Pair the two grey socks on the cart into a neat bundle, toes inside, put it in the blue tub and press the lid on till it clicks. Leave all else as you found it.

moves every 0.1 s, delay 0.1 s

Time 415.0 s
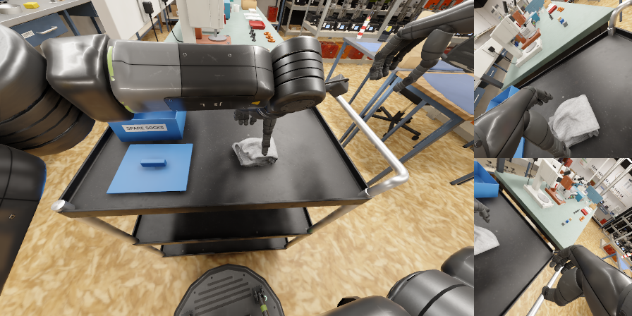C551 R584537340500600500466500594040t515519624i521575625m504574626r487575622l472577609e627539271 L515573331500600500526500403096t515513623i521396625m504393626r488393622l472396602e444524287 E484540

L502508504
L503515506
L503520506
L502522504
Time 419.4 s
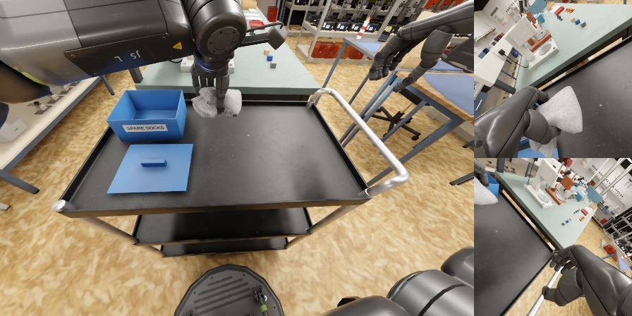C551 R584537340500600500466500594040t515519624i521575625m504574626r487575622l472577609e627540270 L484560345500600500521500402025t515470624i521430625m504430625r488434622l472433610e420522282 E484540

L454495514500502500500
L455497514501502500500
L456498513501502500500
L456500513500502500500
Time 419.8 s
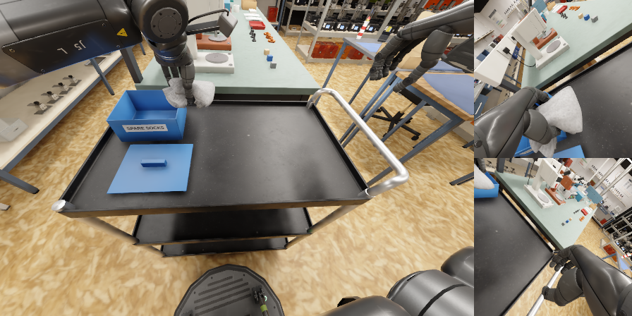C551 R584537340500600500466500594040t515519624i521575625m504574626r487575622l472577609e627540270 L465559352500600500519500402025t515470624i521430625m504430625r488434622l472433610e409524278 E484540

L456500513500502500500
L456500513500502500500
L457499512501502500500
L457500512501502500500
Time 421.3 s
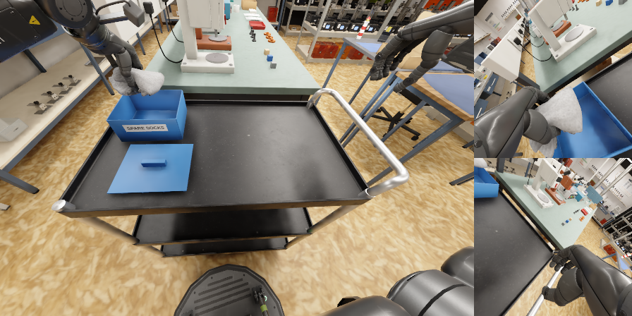C551 R585537340500600500466500594040t515519624i521575625m504574626r487575622l472577609e628540270 L430560364500600500513500401025t515470624i521430625m504430625r488434622l472433610e396531272 E484540

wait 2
L499499499500501500500
hold
L499503498
L500509498
L499520499
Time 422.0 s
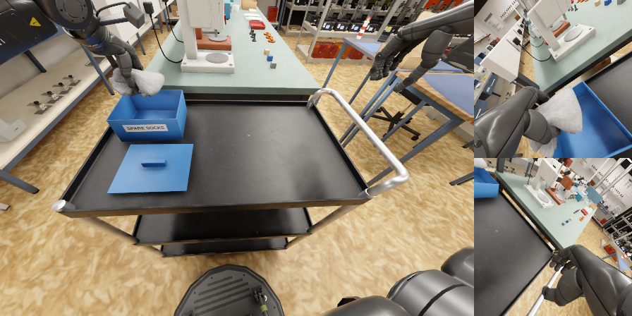C551 R585537340500600500466500594040t515519624i521575625m504574626r487575622l472577609e628540270 L430562363500600500512500401025t515470624i521430625m504430625r488434622l472433610e395532272 E484540

L499529499500501500500
L500534499
L501534499500501500500
L502532499
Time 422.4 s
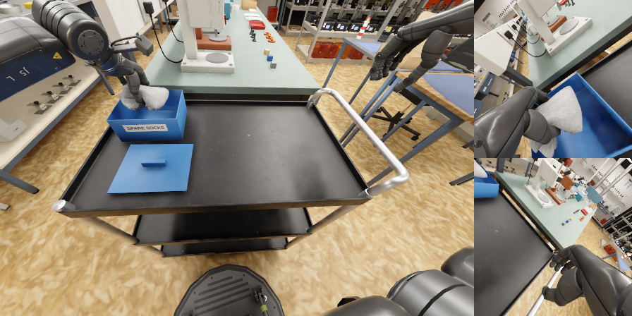C551 R585537340500600500466500594040t515519624i521575625m504574626r487575622l472577609e628540270 L430575364500600500511500401025t515470624i521430625m504430625r488434622l472433610e393538271 E484540

L502528499501501500500
L503525499
L503522499
L504516499
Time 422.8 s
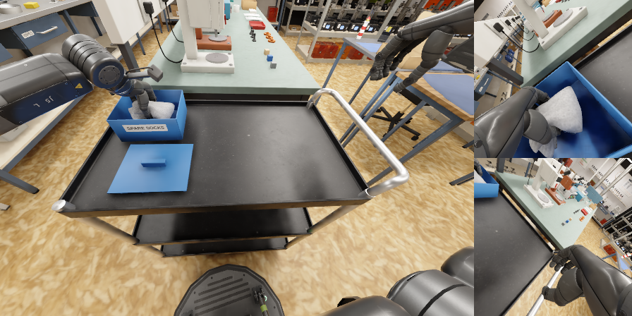C551 R585537340500600500466500594040t515519624i521575625m504574626r487575622l472577609e628540270 L432587364500600500510500400025t515470624i521430625m504430625r488434622l472433610e392544272 E484540

L503511499
L501505499
hold
hold
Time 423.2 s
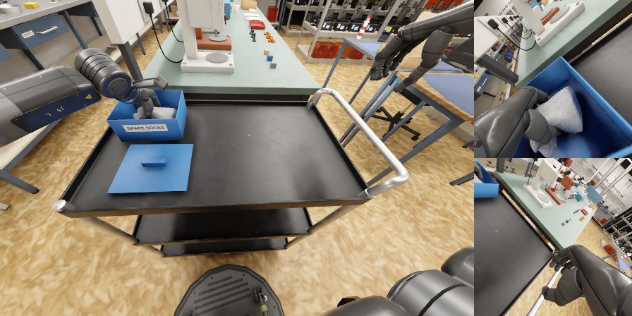C551 R585537340500600500466500594040t515519624i521575625m504574626r487575622l472577609e628540270 L433590364500600500510500400025t515470624i521430625m504430625r488434622l472433610e392545272 E484540

Lt500500501
Lt500506501i500496501m500495501r499495501l500495501
Lt500518501i500486501m500485501r499483501l500484501
Lt500527500i500478500m500479501r500475500l499478499
Lt500525500i500481500m500481500l500480497
Li500489499r500486499l501489497
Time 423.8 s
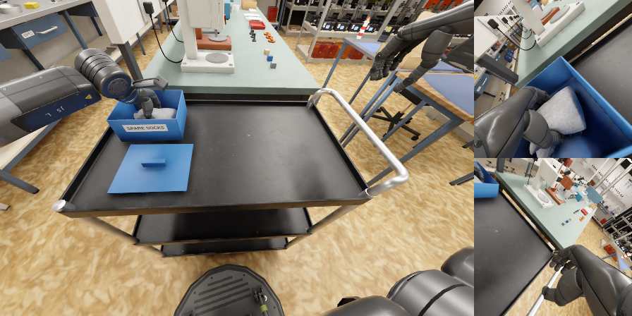C551 R585537340500600500466500594040t515519624i521575625m504574626r487575622l472577609e628540270 L433590364500600500510500400069t515494625i521410626m504411626r487412623l471411609e392545272 E484540

Lr500493499l501493497
hold
Ll500497499
hold
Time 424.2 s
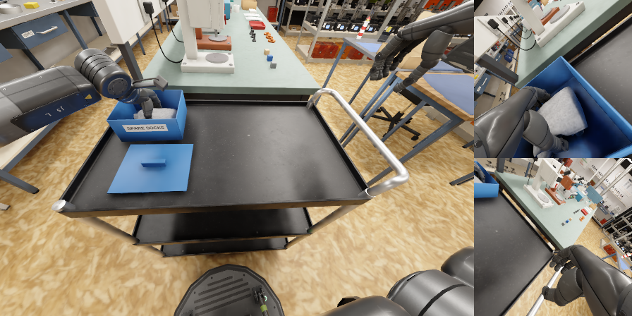C551 R585537340500600500466500594040t515519624i521575625m504574626r487575622l472577609e628540270 L433590364500600500510500400080t515501625i521406625m504406625r487405622l472404606e392545272 E484540

hold
hold
hold
L499495499
L499490499
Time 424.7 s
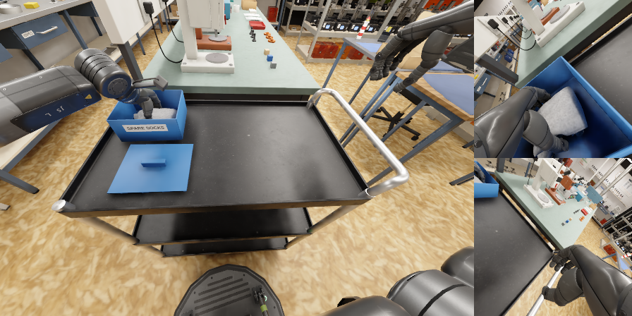C551 R585537340500600500466500594040t515519624i521575625m504574626r487575622l472577609e628540270 L432590364500600500510500400080t515501625i521406625m504406625r487405622l472404607e392545272 E484540

L500481499
L500472499
L500466499
L500464499
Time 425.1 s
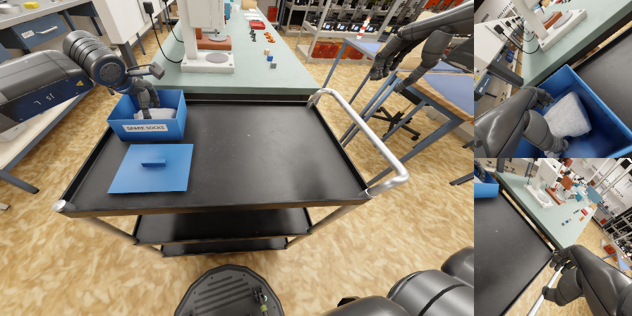C551 R585537340500600500466500594040t515519624i521575625m504574626r487575622l472577609e628540270 L433580364500600501510501400080t515501625i521406625m504406625r487405622l472404607e393540272 E484540

L499465499
L499467498
L499474498
L500481499
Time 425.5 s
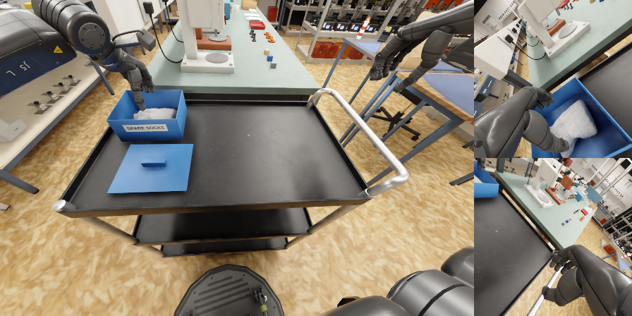C551 R585537340500600500466500594040t515519624i521575625m504574626r487575622l472577609e628540270 L433566364500600500510501401080t515501625i521406625m504406625r487405622l472404607e395534272 E484540

L499491499
L499496499
hold
hold
L502499491500501500500t500497500i500505500m500504500r500505500l500504502
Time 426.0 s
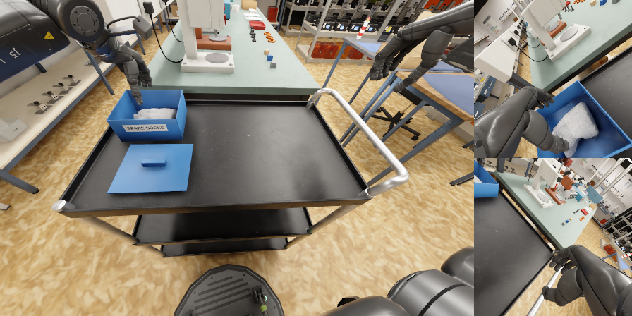C551 R585537340500600500466500594040t515519624i521575625m504574626r487575622l472577609e628540270 L433564364500600500510500400080t515501625i521406625m504406625r487405622l472404607e396533272 E484540

L505499482500502500500t500492500i500511500m500510500r500510500l500509503
L508499469500505500500t500490500i500513500m500512500r500512500l500511502
L512499459500507500500t500490500i500505500m500506500r500505500
L514499452500508499500t500492500i500504500m500505500r500505500l500504500
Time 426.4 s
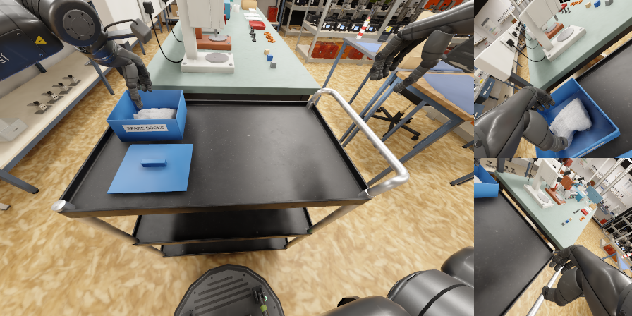C551 R585537340500600500466500594040t515519624i521575625m504574626r487575622l472577609e628540270 L435564355499600501505501400061t515493625i521417625m504416626r487415622l472414609e389533266 E484540

L515501450499508499500t500492500i500506500
L516505449499507500500t500502500i500502500r500502500l500501500
L515509451500505500500t500499500i500502500r500501500
L514516455500503500500t500501500i500498500r500501500e486504483
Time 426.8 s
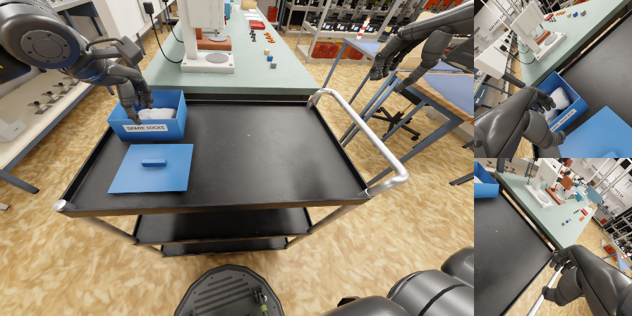C551 R585537340500600500466500594040t515519624i521575625m504574626r487575622l472577609e628540271 L442566335500600501495501400052t515487625i521421625m504419626r487418622l472417609e381535258 E484540

L512520460499502500500e491504488
L509518470e493503491
L505512480
L502506490
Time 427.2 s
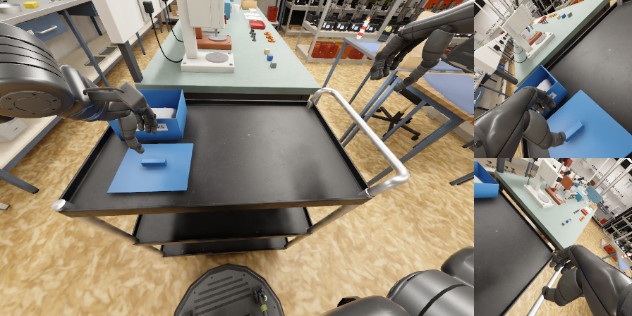C551 R585537340500600500466500594040t515519624i521575625m504574626r487575622l472577609e628540271 L447573320500600501492501400053t515487625i521420625m504419626r487419622l472417609e377536253 E484540

hold
hold
L500503498t500498500i500503500m500503500r500503500l500503500
L500507497t500495500i500505500m500505500r500505500l500505500
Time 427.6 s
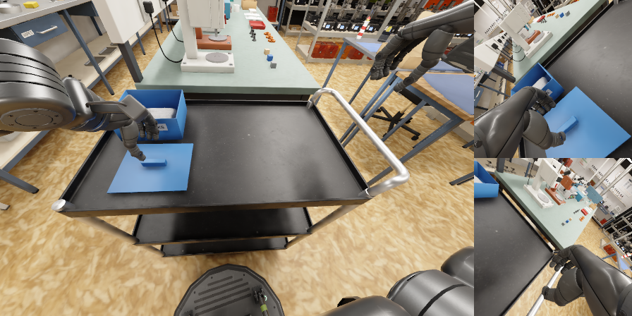C551 R585537340500600500466500594040t515519624i521575625m504574626r487575622l472577609e628540271 L447575319500600500492500400052t515487625i521420625m504420626r487420622l472418609e377536253 E484540

L500514496m500505500r500505500l500505500
L501519495500500499500t500495500i500505500m500505500r500505500l500505500
L501522496t500495500i500505500m500505500r500505500l500505500
L500521497t500495500i500505500m500505500r500505500l500505500
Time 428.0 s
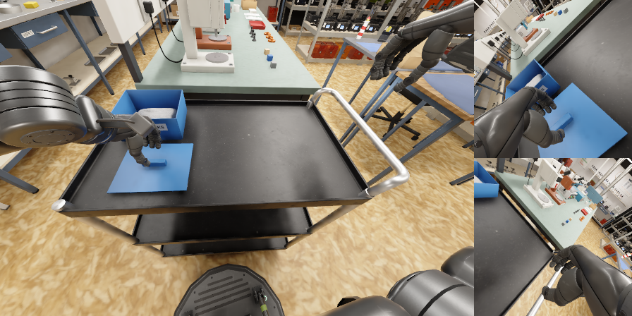C551 R585537340500600500466500594040t515519624i521575625m504574626r487575622l472577609e628540271 L448582317500600500492500400040t516481625i521427625m504427626r488426622l472424609e376540253 E484540

L499517498t499495500i500505500m500506500r500505500l500505500
L499512498t499495500i500505500m500506500r500505500l500505500
L500506498t500494500i500505500m500506500r500505500l500505500
Lt500494500i500505500m500506500r500505500l500505500
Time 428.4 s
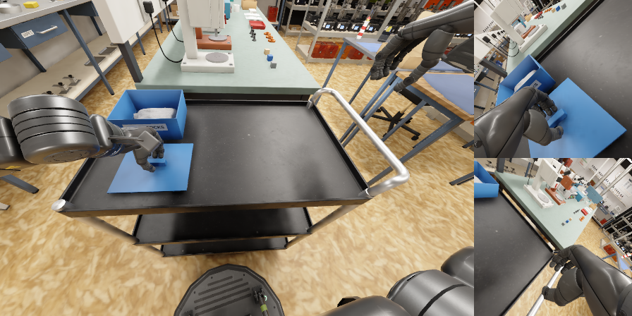C551 R585537340500600500466500594040t515519624i521575625m504574626r487575622l472577609e628540271 L448588317501600500492500400027t515475625i521433625m504434626r488432622l472431609e376543253 E484540

Lt500493500i500505500m500506500r500505500l500505500
Lt500494500i500505500m500506500r500505500l500505500
Lt500494500i500505500m500506500r500505500l500505500
L499499499t500494500i500506500m500506500r500505500l500505500
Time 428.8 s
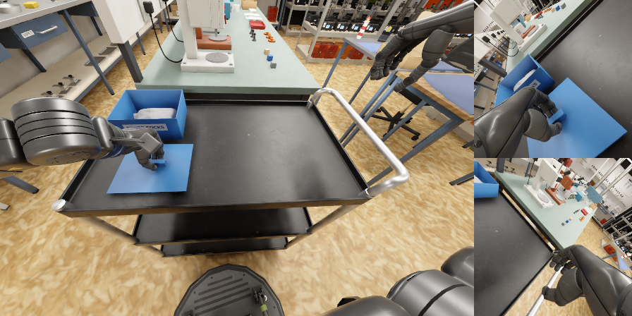C551 R585537340500600500466500594040t515519624i521575625m504574626r487575622l472577609e628540271 L448588317500600500492500400014t515468625i521438626m504441626r488439622l472437609e376543253 E484540

Lt500496498i500501499m500501499r500507500l500507500
Lt500492497i500503498m500501498
Lt501487496i500504498m500502498
Lt501487496i500506498m500504498r500502499
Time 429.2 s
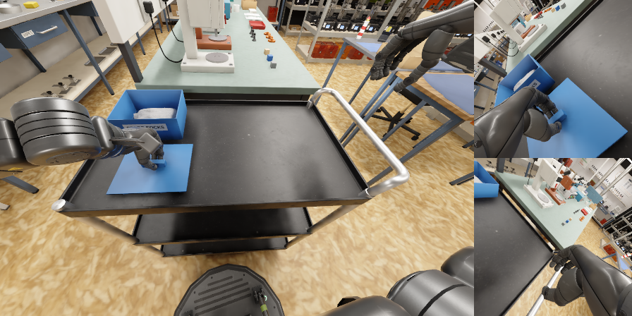C551 R585537340500600500466500594040t515519624i521575625m504574626r487575622l472577609e628540271 L448588317500600500492500400012t515467625i521439625m504441625r487444622l472443609e376543253 E484540

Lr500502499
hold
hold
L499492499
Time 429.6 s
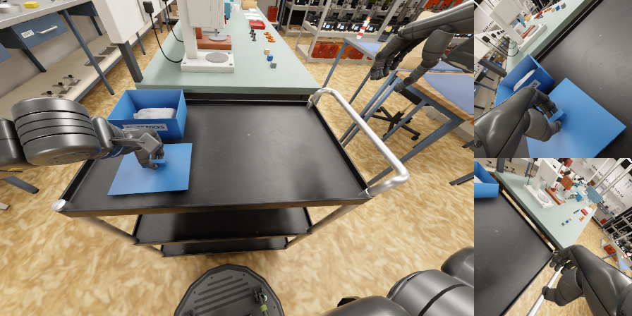C551 R585537340500600500466500594040t515519624i521575625m504574626r487575622l472577609e628540271 L448588317500600500492500400012t516466624i521439625m504441625r487444622l472444609e376543253 E484540

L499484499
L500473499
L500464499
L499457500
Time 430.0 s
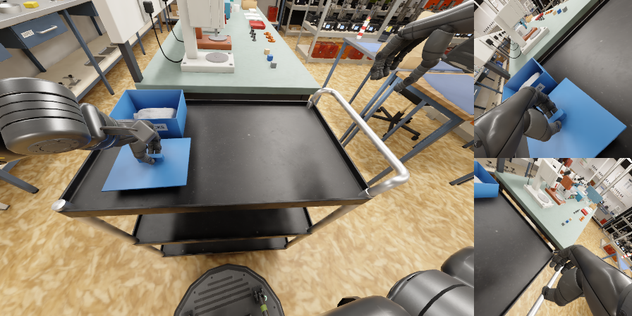C551 R585537340500600500466500594040t515519624i521575625m504574626r487575622l472577609e628540271 L448578317500600500492500400012t516466624i521439625m504441625r487444622l472444609e377539253 E484540

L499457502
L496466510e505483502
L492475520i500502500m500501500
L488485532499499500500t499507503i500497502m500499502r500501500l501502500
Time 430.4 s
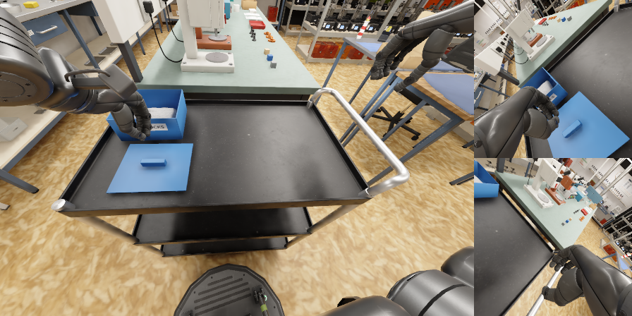C551 R585537340500600500466500594040t515519624i521575625m504574626r487575622l472577609e628539271 L446564321500600500492500400000t516456621i521444624m504445624r487446621l472444609e379532254 E484540

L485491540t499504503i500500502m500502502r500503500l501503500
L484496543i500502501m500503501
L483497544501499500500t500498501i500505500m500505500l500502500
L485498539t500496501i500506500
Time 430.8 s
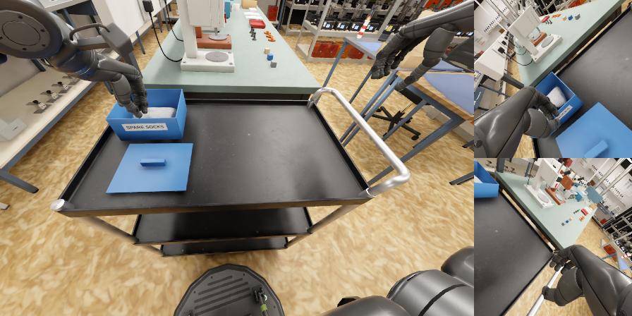C551 R585537340500600500466500594040t515519624i521575625m504574626r487575622l472577609e628539270 L440561339501600499493499400000t515460624i521445625m504447626r487449621l473447609e384532261 E484540

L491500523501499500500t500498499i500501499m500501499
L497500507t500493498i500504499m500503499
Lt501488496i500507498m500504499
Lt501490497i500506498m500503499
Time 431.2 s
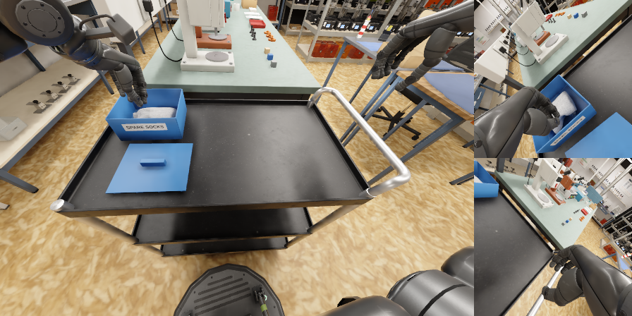C551 R585537340500600500466500594040t515519624i521575625m504574626r487575622l472577609e628539270 L438561346501600499494499400000t515457624i521447626m504450625r487449621l473447609e386533263 E484540

L500499497500500500500t501494498i499504498m500500499r500499501l500499500
L501500494t500507500i500493500m500490501r499489502l498491502
L503501488t500523501i500483501m500476501r500478501l498480502
L505501480t500529501i501474500m500473501r500474500l499477501
